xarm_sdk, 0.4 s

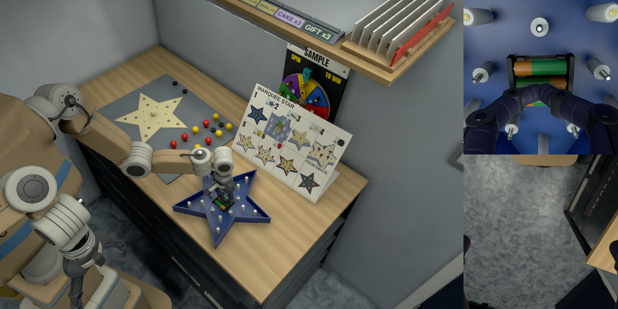R 347 -22 416, 0 0 -100, 0 100 0, 126, tips 0 -74 146, 0 74 147. L 398 477 31, 0 0 -100, -95 32 0, 0, tips 0 4 143, 0 -5 144. Base. Camera 704 -166 1158, -25 58 -77, 91 41 1
right.set_servo_cartesian([347.0, -21.6, 416.3, -179.9, -0.1, -180.0])
right.set_gripper_position(850)
right.move_thumb(0.0, -74.4, 146.1)
right.move_index(0.0, 73.6, 146.7)
left.set_servo_cartesian([398.0, 476.6, 31.3, 180.0, 0.2, -108.8])
left.set_gripper_position(0)
left.move_thumb(0.0, 4.1, 143.4)
left.move_index(0.0, -4.7, 144.5)
base.move(0.0, 0.0, 0.0)

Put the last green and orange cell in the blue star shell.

right.set_servo_cartesian([346.8, -20.3, 417.2, -179.9, -0.1, -180.0])
left.set_servo_cartesian([397.4, 476.6, 33.2, 180.0, 0.0, -109.4])
left.set_gripper_position(3)
left.move_thumb(0.0, -30.3, 116.7)
left.move_index(0.0, 42.4, 100.0)
base.move(0.1, 0.0, 0.0)
